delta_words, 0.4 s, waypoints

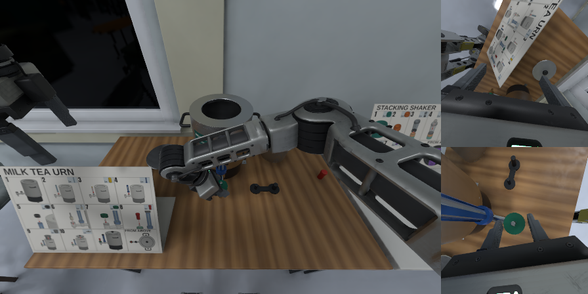R 1 423 246, 48 85 22, 43 0 -90, 51. L -329 196 225, 0 100 0, -34 0 94, 110. Base. Head 0 45. Camera 586, 0 71 71, 100 0 0

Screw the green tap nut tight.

R right 1 ccw 45 L right 0 B500500500 E499499
